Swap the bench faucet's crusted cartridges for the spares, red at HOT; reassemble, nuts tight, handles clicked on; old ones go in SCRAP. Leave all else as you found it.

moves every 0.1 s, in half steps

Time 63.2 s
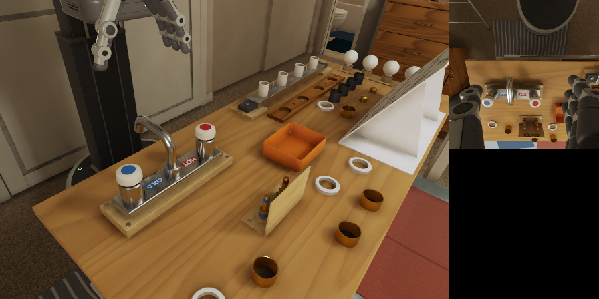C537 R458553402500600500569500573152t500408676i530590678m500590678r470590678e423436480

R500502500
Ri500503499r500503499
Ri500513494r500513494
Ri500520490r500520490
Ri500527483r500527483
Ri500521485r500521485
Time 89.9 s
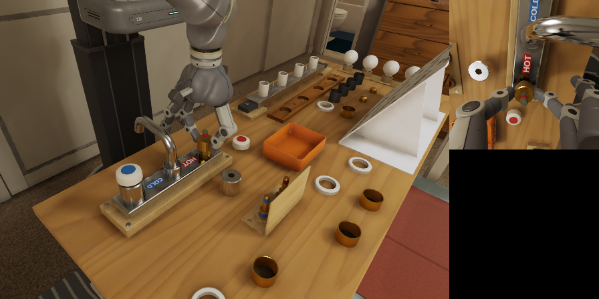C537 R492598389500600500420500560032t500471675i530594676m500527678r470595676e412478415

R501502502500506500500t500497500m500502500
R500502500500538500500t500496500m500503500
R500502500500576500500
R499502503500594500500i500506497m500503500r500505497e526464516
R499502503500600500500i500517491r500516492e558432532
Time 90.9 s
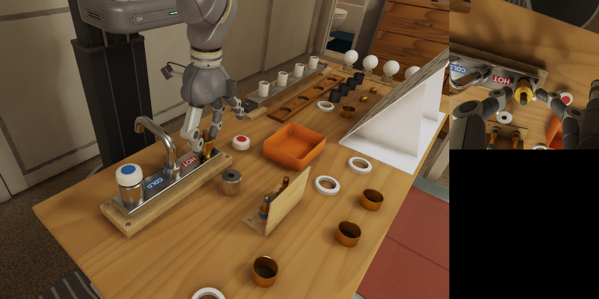C537 R492598389500600500555500583043t500466675i530622660m500532678r470621660e436458428

R500502500500606500500
R500502500500608500500i500502498
R501502502500608500500i500505496r500501499
R498502501500608500500
R500500500500610500500i500503497
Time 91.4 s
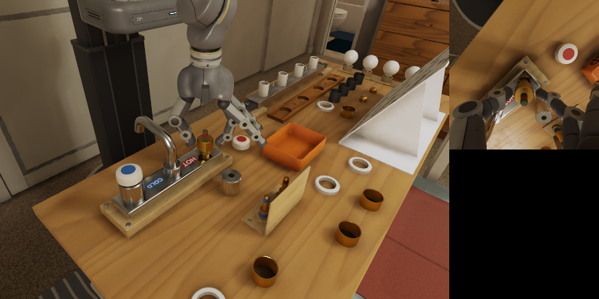C537 R492598389500600500600500493043t500466675i530624658m500532678r470624657e445454433

R501502502500612500500
R500502500500614500500
R500502500500614500500t500501501m500498500
R500502500500614500500t500504501m500495500
R500502500500612500500t500504500m500495500
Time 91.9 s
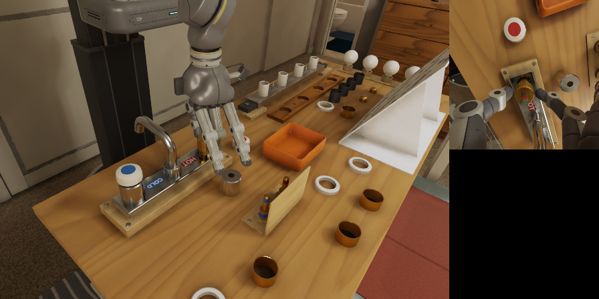C537 R492598389500600500538500407040t500467676i530625657m500531678r470624657e455452439

R500502500500578500500t500505500m500495500
R500502500500530500500t500502499m500498499
Rt500511497i500496503m500483495r500496503
R498502501t500522492i500493506m500466486r500493506
Rt500531487i500492506m500455477r500492506
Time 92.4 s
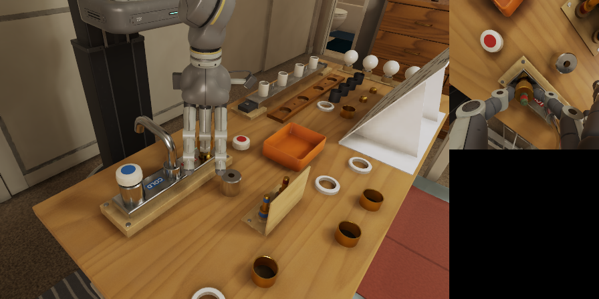C537 R492598389500600500504500400030t500472675i530621660m500526678r470621660e458452441

Rt500528488i500492506m500458479r500492506
R498500501500486500500t500526489i500492506m500461481r500492506
R498500501500442500500t500524491i500492505m500463483r500492505e475498490
R498500501500402500500t500523491i500492505m500464484r500492505
R500500500500386500500i500492505m500465484r500492505
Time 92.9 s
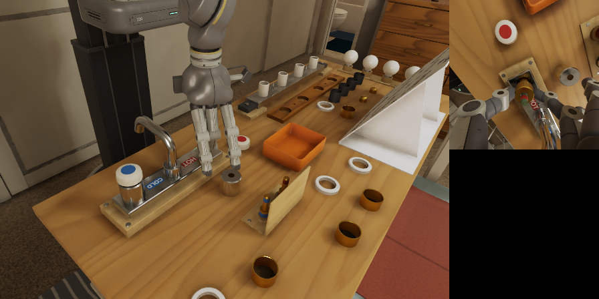C537 R492598389500600500544500410029t500473675i530609668m500526678r470609668e454452438

R500502500501384502500t500522492i500492505m500465485r500492504
R500502500501384502500i500492505r500492504
R500500500500386500500i500491504m500466485r500493504
R500502500500388500500
R500502500500390500500t500522492i500496502m500467486r500495503e458510478
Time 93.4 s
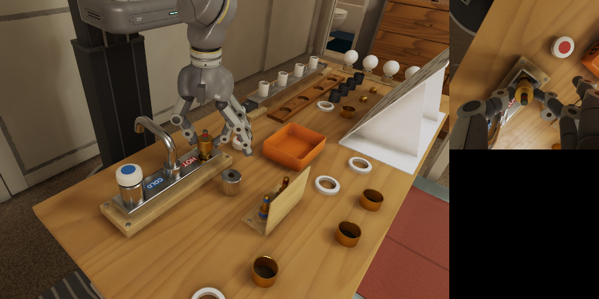C537 R492598389500600499600500500030t500472675i530596675m500526678r470598674e445454433

R500502500502392499500
R500502500503392501500
R501502502500392500500t500521492
R501502502500394500500i500499500
R501502502500396500500e465518484
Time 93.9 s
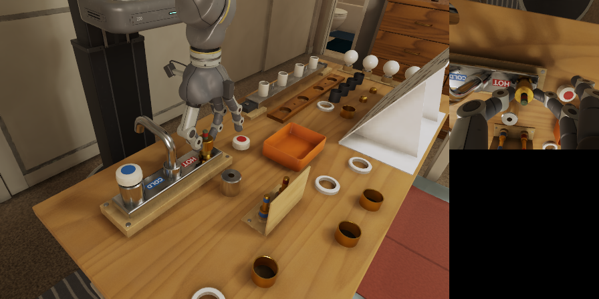C537 R491598389500600500549500587030t500472675i530595676m500526678r470595676e435458427

R501502502500396500500
R501502502500398500500e460522482
R501504502500398500500e438542468
R501504502500400500500e420562459
R501502502500404500500e419572462
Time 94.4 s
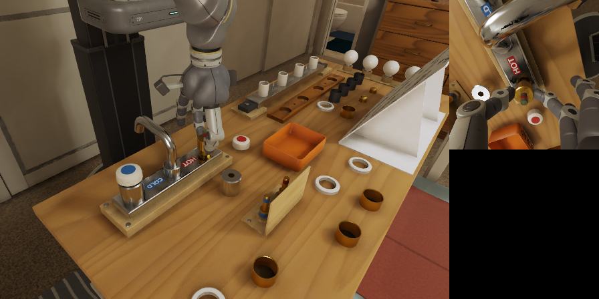C537 R491598389500600500454500589030t500472675i530594676m500525678r470595676e420469419

R501502502500410500500t500517494m500473490e432566471
R501502502500442500500t500507498m500489497
Rt500499500m500501500e488510497
Rt500498500m500502500
R499502503500506500500t500497500m500502500
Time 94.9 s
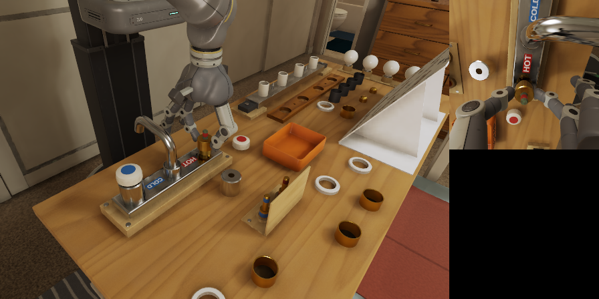C537 R492598389500600500420500560033t500471675i530594676m500527678r470595676e411478415

R501502502500538500500t500496500m500503500
R501502502500576500500
R500502500500594500500i500502499m500503500r500502499
R497502499500596500500i500515492r500515492e531458518
R500502500500598500500t500499500i500520489r500517491e563428534
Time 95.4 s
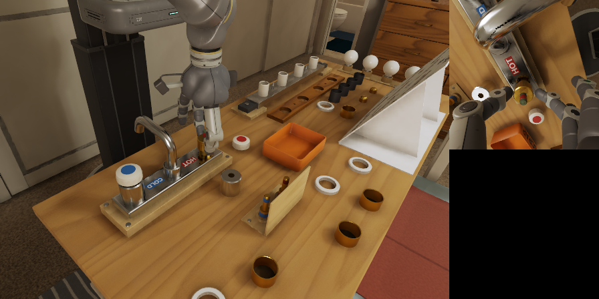C537 R491598389500600500475500597041t500467676i530598674m500531678r470599674e415473417

R501502502500604500500i500517490m500501500r500516490e587418547
R500500500500610500500t500499500i500514491r500516489e597424553
R501498497498610501500i500511491r500513490e575448544
R501498497498606501500i500508493
R498502501500606500500r500503497
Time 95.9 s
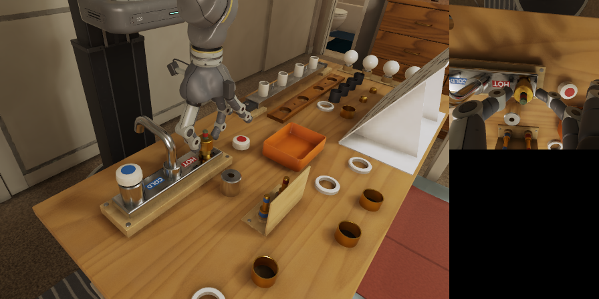C537 R492597389499600500571501570043t500466676i530620661m500532678r470622660e436457428

R498502501500608500500i500503497r500504496
R501502502500608500500i500503497
R501502502500608500500i500503497
R498502501500610500500i500503497r500505496
R500502500500612500500t500501500i500507494m500498500r500503497
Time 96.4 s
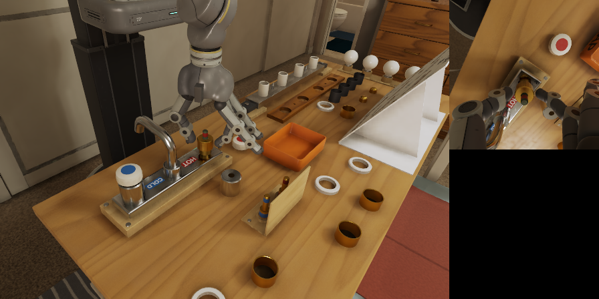C537 R491597389500600500596500471043t500466676i530617664m500532678r470622659e445454433

R501502502500612500500t500504500i500508493m500495500
R500502500500612500500m500495500
R500502500500578500500t500504500m500495500
R500502500500530500500t500504500m500495500
Rt500504501m500500499
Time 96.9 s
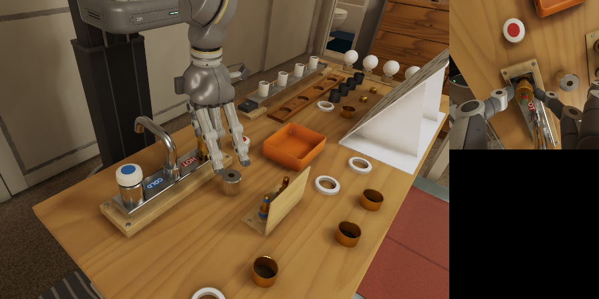C537 R492598389500600500547500412035t500470676i530621660m500528678r470624657e452452437

Rt500508498i500502498m500486496r500498501
Rt500520493i500499501m500467486r500494505
Rt500529487i500495504m500454476r500492506
R498502501500486500500t500525489i500493506m500459480r500492506
R498502501500442500500t500524490i500492506m500462482r500492506
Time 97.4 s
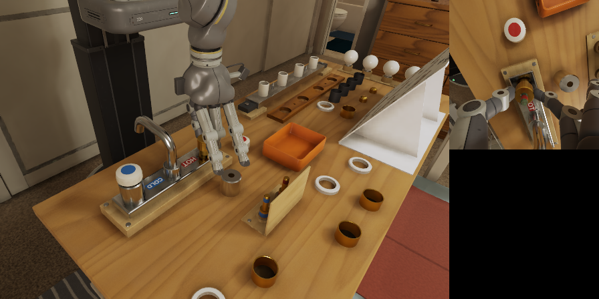C537 R492598389500600500550500414029t500473675i530617664m500526677r470617663e452452437

R498500501500400500500t500522491i500493505m500464484r500492505
R500500500500386500500t500522492i500495503m500465485r500492505
R500502500500386500500t500521492i500499501r500492505
R500502500500388500500r500493504
R500502500500390500500i500503498m500466486r500493504
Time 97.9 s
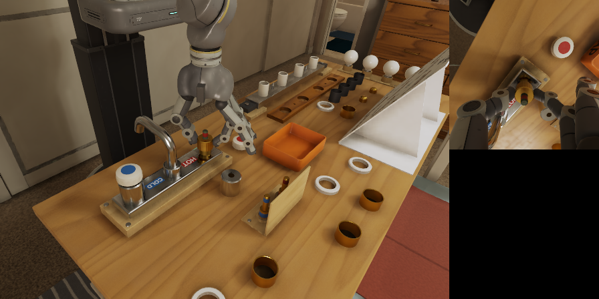C537 R491598389500600500600500500030t500473675i530606672m500526678r470605670e443454432

R500502500500390500500t500520492r500494504e462512481
R500502500500392500500m500467486r500495503
R500502500500394500500r500494503
R500502500500396500500e462518481
R503502501501398502500t500521492m500466485r500496502
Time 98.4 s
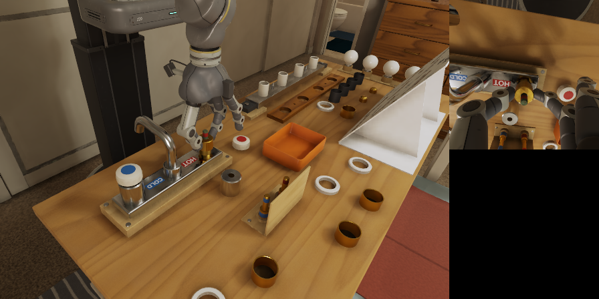C537 R491598389500600500550500587030t500472675i530605672m500525678r470596675e433459426

R503502501500398500500
R501502502500400500500e464520484
R501502502500400500500e441542471
R501504502500400500500e423562460
R501504502500402500500e421574461
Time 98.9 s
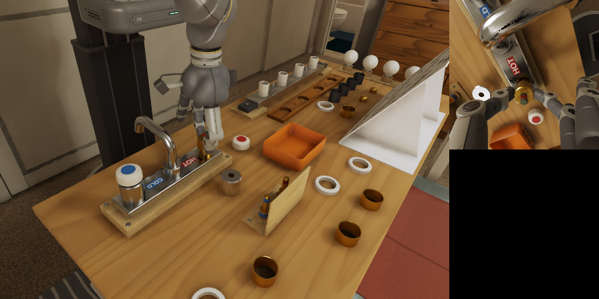C537 R491598389500600500455500589030t500472675i530605672m500525677r470594676e419469419

R501502502500408500500t500519493i500502499m500470488e434570470
R501502502500440500500t500508498i500501499m500487497e461544483
R501502502500478500500t500499500i500499500m500501500
Rt500498500i500499500m500501500
R501502502500504500500t500497500i500498502m500502500
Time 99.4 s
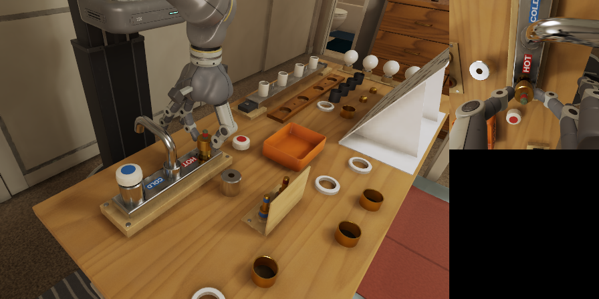C537 R492597389500600500420500560034t500470676i530604672m500527678r470594676e410479414

R501502502500536500500t500496500i500497502m500503500
R501502502500574500500e501496502
R500502500500592500500i500503498m500503500r500504498
R500502500500596500500i500514491r500516492
R500502500500596500500t500499500i500514490m500502500r500520489e499494503
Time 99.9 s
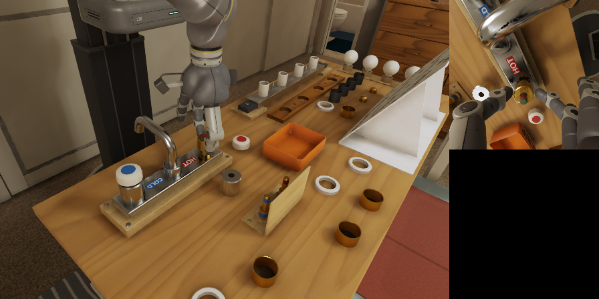C537 R492597389499600500474500596041t500466676i530608670m500531678r470600674e411478415

R500502500500596500500i500511492r500519488
R498502501500596500500r500514490e511482508
R501502502500596500500i500506495r500510492e540450523
R501504502500600500500i500505496r500506494e569422537
R500502500500604500500i500508493e588418548
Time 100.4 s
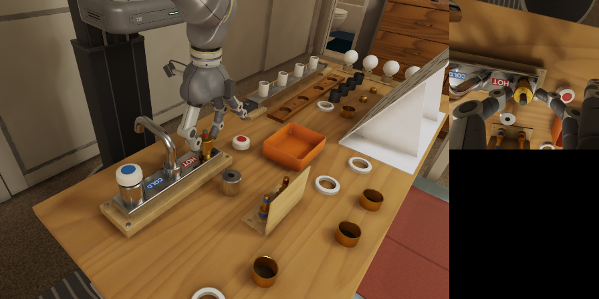C537 R492598390500600500563500577043t500466676i530617663m500532678r470621660e420468419

R499500498500606500500r500505496e595426554
R499498498498608501500i500505496r500503497e587442551
R502498499498610501500
R500502500500610500500r500505496
R497502499500608500500r500505496
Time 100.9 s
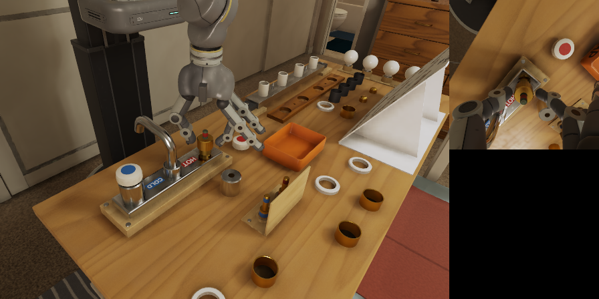C537 R492597389500600500598500482043t500466676i530624657m500532678r470620661e440455430

R499502503500608500500t500505500m500495500
R501502502500612500500
R500502500500602500500m500495500r500501499
R500502500500558500500t500505500m500495500
Rt500507498i500499501m500488496r500499500
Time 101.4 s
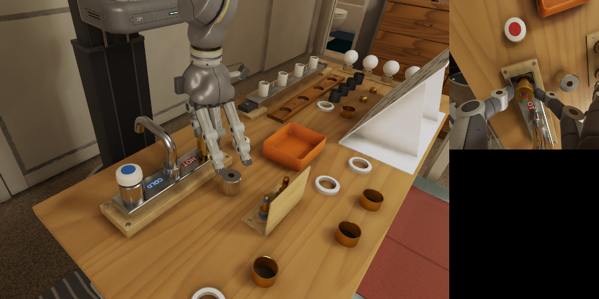C537 R492597389500600500547500412034t500470676i530624657m500528679r470624657e448453435

R498502501500502500500t500520493i500495504m500469487r500496504
Rt500530486i500493506m500454475r500493506
Rt500528488i500492506m500457478r500492506
R500500500500488500500t500526489i500492506m500459480r500492506
R500496500500446500500t500525490i500492506m500460481r500492506
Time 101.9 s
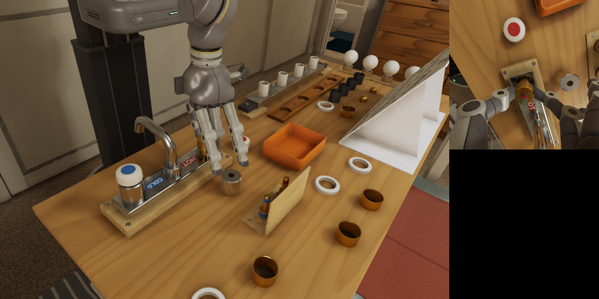C537 R492598389500600500549500413029t500473675i530615664m500526677r470615665e448453435

R500494500500408500500i500492505r500492505
R500494500500392500500i500492505r500492505
R500494500500390500500i500492505m500461482r500492505
R500494500500392500500i500492505r500492505
R500494500500394500500t500524490i500492504r500492505e461510483
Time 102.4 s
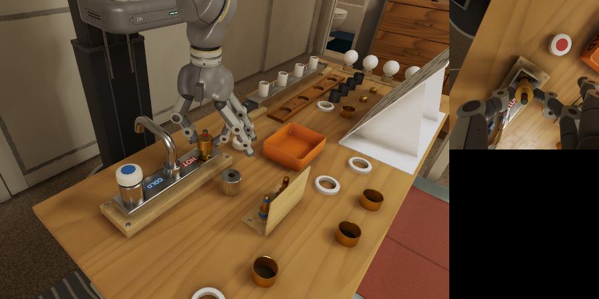C537 R491597389500600500600500493030t500473675i530603672m500526678r470603672e440455430

R501496502500396500500t500524491r500495503
R501496502500396500500i500496502m500462483e461514483
R501496502501394502500i500496502m500463483e445528473
R499498503501390502500t500523491m500464484e420550459
R499498503500390500500m500466485e407568454
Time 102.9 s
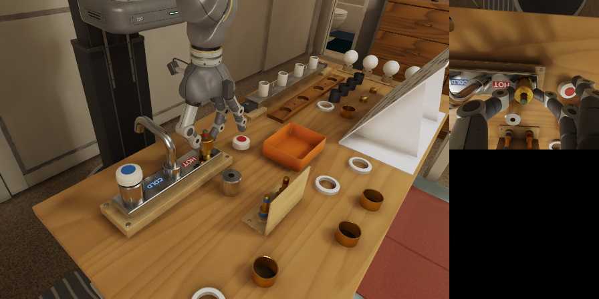C537 R492597389499600500556500583030t500472675i530595676m500525678r470599675e425464422

R501496502500398500500t500522492i500499500m500467486e414576460
R501496502500404500500t500521492m500468486e438562472
R501496502500404500500m500469487
R501496502500404500500t500520493e492508497
R501498502500404500500m500470487
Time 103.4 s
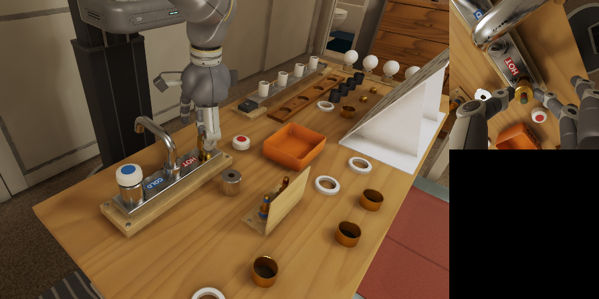C537 R492597389499600500464500593030t500472675i530594676m500525678r470599675e411477415

R501496502500406500500e496502500
R500496500499422498500t500519493m500470488e483514497
R500500500499458498500
hold
R500502500
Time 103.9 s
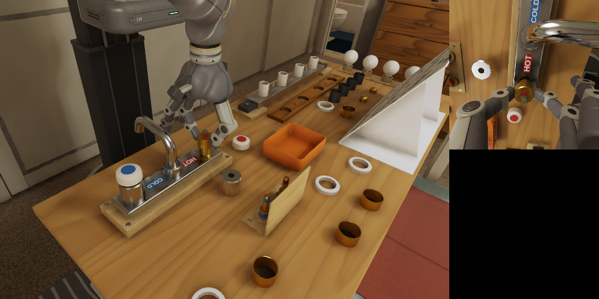C537 R492596389501600499420501560030t500472675i530594676m500525678r470598675e409479414

hold
hold
hold
R500504504501500502500e493512495
R500506504e490516494
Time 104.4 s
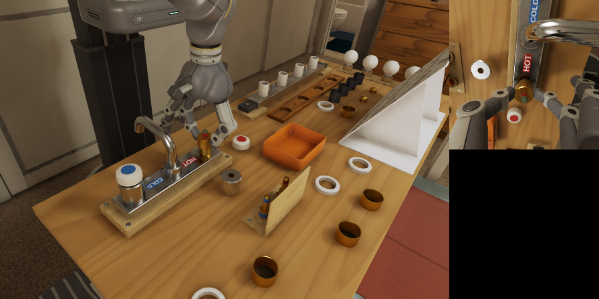C537 R492596389500600500420500560030t500472675i530594676m500525678r470598675e408481414

hold
hold
hold
R499496503e486512498
Re483514497
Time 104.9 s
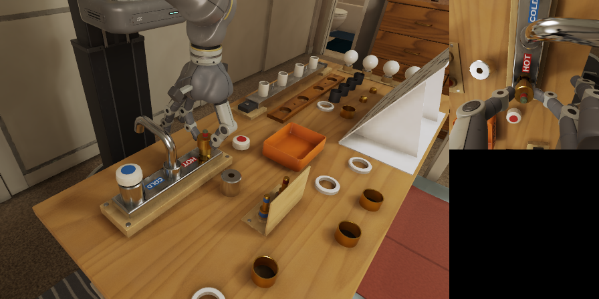C537 R492596389500600500420500560030t500472675i530594676m500525678r470598675e407483413

hold
R501500502
hold
hold
R500486500500516500500
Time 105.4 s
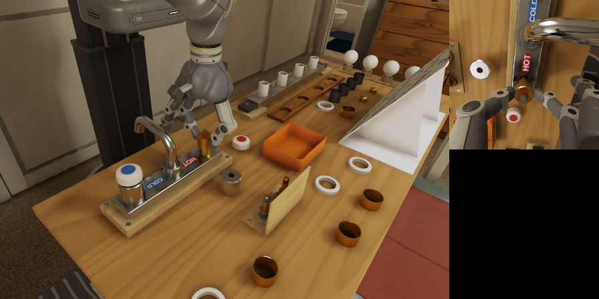C537 R491596389500600500420500560030t500472675i530594676m500525678r470598675e406484413

R500470500500530500500
R500450500500536500500
R497438504500536500500e485466520
R487452515500536500500
R473480531500538500500
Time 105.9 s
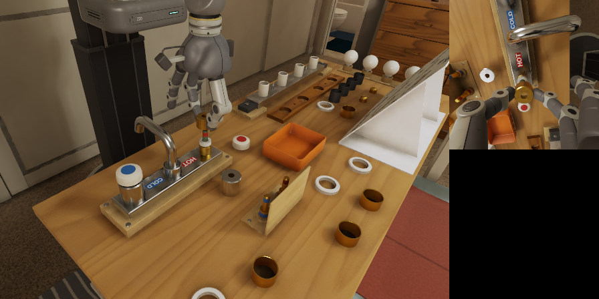C537 R490583391500600500444500583030t500472675i530594676m500525678r470598675e403476417

R465508542500552500500
R461530548500568500500e465498515
R462544545500576500500e466508508
R466548539502578499500e475512503
R470552535502578499500e479516499
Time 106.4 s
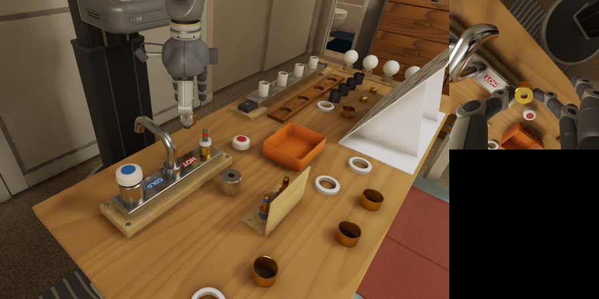C537 R480591403500600500505500600030t500472675i530594676m500525678r470598675e395476420

R475562530500578500500e486526494
R478568524500576500500e489534487
R487566515500562500500e498536483
R495558507500544500500e505534482
R499544503500524500500e505526487
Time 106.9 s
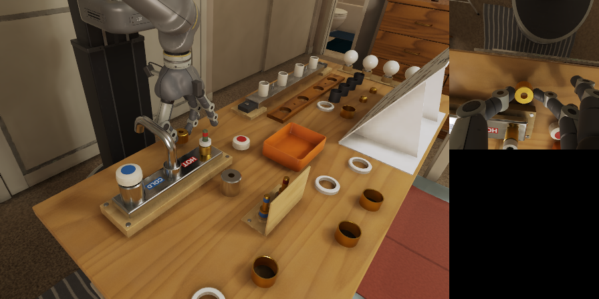C537 R475608408500600500563500578030t500472675i530594676m500525678r470598675e393486416

R500526500t500516494m500475490e501516493
R500512500t500507498m500489497e501506497
Rt500499500m500501500
Rt500498500m500502500
Rt500497500m500503500
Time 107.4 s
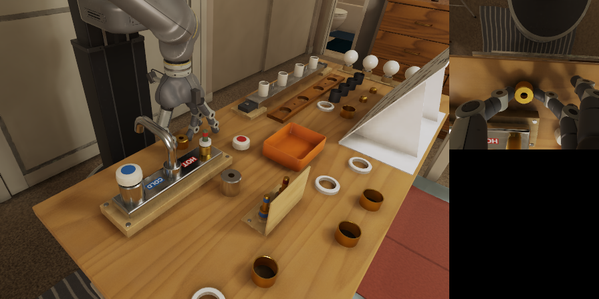C537 R475611408500600499565500576035t500470675i530594676m500528678r470598675e393488415

Rt500497500m500503500
Rt500497500
Rt500499500i500510495m500502500r500509495
Rt500499500i500519489r500515491
Ri500520488m500501500r500519487
Ri500518488r500516488
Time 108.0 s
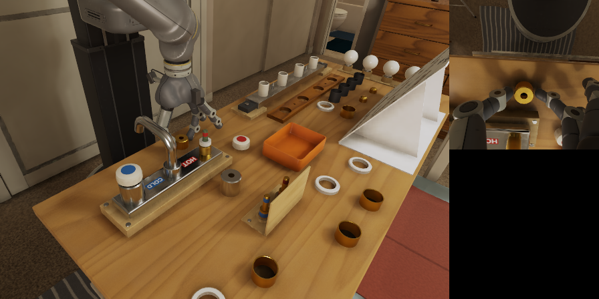C537 R475611408500600499565500576041t500467676i530613666m500531678r470615665e393488415

Ri500513491r500511491
Ri500508494r500507494
Ri500504497
hold
R500496500r500501499
R500486500502500499500i500501499
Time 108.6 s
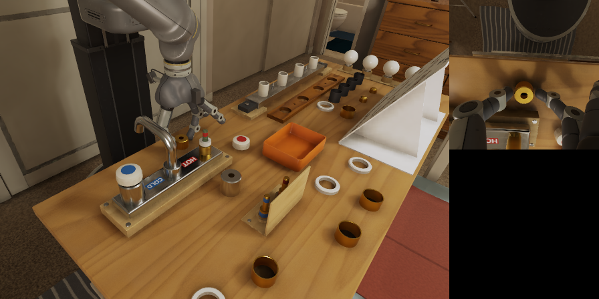C537 R475611408500600499565500576041t500467676i530623658m500531678r470624658e393488415

R502470499t500501500m500498499
R503446496502500499500t500505499i500500499m500491498r500498502
R508428489t500501500i500502498m500498500r500501500e487462524
R524422471502500499500t500506499i500500499m500491498r500497503
R540428454504500498500t500499501i500505496m500504501r500501499
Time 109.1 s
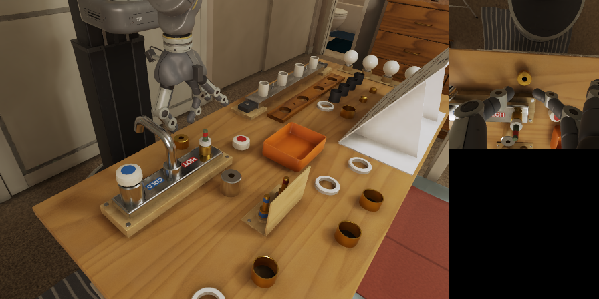C537 R478595405501600501565499576033t500470675i530620661m500526677r470624658e392479420

R552442442504500498500m500504501
R552458442i500505496e539500483
R544474448i500504496
R532490460t500499500i500502498
R521502474499500498500
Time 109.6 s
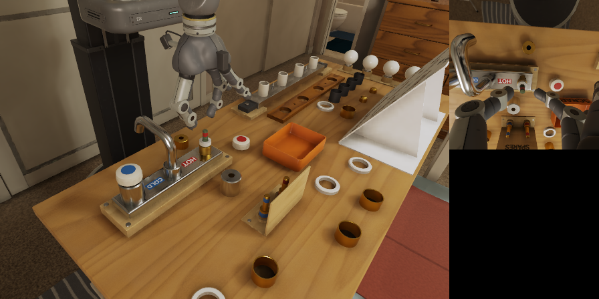C537 R490584391502600503565497576037t500469676i530624657m500529678r470623659e401479416

R512504488
R504504494500500500500
hold
hold
hold
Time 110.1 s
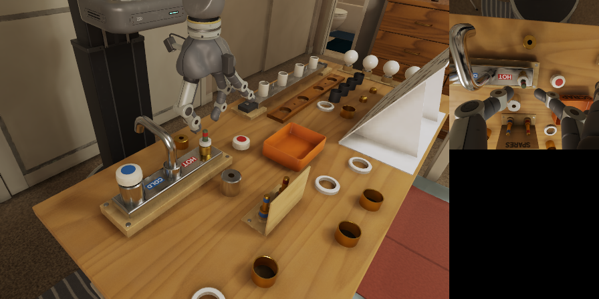C537 R492584389502600503565496576038t500468676i530625657m500529678r470623659e403480416

R499518503
R499534503
R498550501e497528488
R498558501t500505500m500496500
R498548501t500508500m500493500
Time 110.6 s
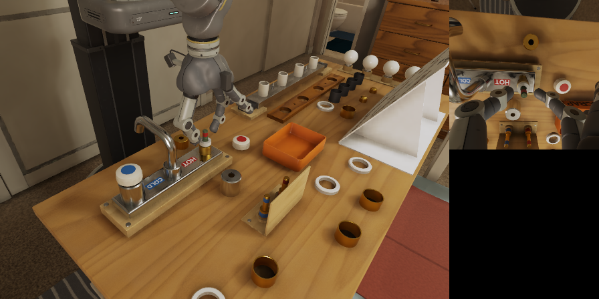C537 R491594389502600503565496576036t500469676i530625657m500529678r470623659e404485413

R500530500t500504499i500498502m500495499r500501499
R500514500t500503500i500499500m500497500r500502498
R500506500t500505500i500500499m500495500
Ri500501499
Rt500501500m500499500
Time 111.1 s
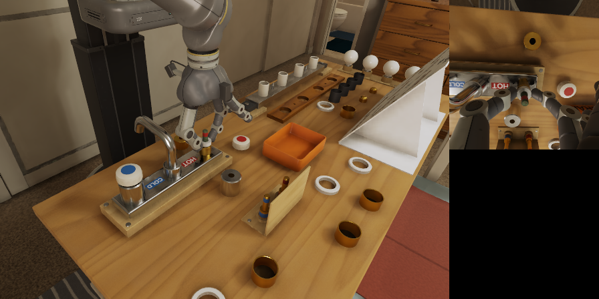C537 R491598389502600503565496576024t500475676i530624657m500523678r470622660e404487412

Rt500503498i500499502m500493497r500501499
Rt500507497i500493506m500488495r500497502
Rt500509497i500493506m500486495r500493505
Ri500492506r500492506
R500498500t500509497i500492506m500487496r500495503
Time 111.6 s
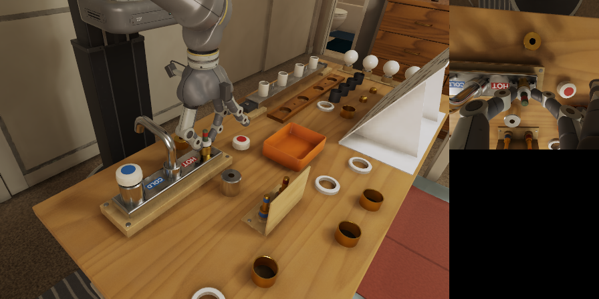C537 R491598389502600503565496576022t500476675i530618663m500521677r470611668e404487412

R500486500i500492506r500499501
R500472500i500492505r500501499
R500458500i500492505r500502499
R499450503i500492505m500486495e489474514
R492458511i500492505
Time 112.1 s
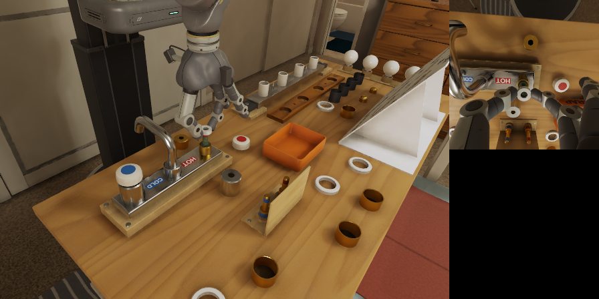C537 R491589389502600503565496576022t500476675i530606671m500521677r470606672e403482415

R478476524i500492504
R459500549
R446518566i500496502e447486528
R447534566i500496502e449498523
R458540551e464504513
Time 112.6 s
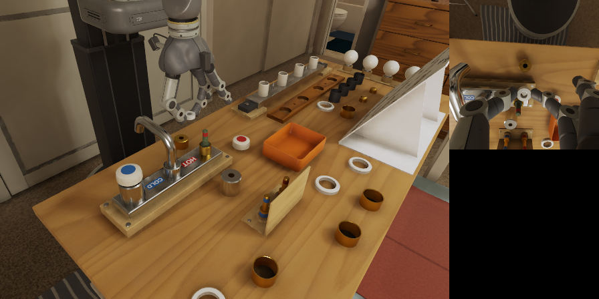C537 R481588401502600502565497576022t500476675i530597675m500521677r470607671e392478421

R475536530
R488528512
R498516505
hold
R500502500
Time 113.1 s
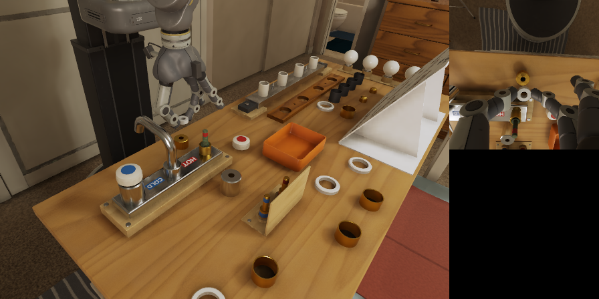C537 R477595407502600503565496576022t500476675i530595677m500521677r470607671e390479421

hold
hold
hold
R501518497
R501536497
R500548500
